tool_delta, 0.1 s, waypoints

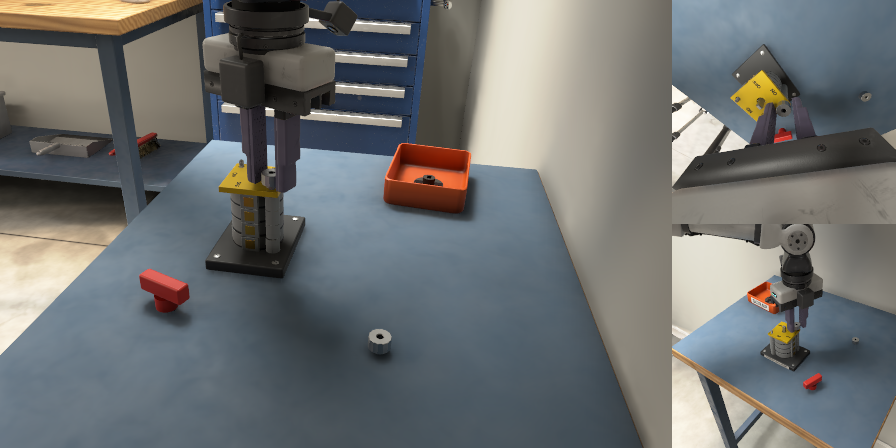R -54 223 488, 0 100 0, 84 0 -54, 24. Camera 322, 2 49 87, 100 -3 0

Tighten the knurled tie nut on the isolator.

R500500500500500441500
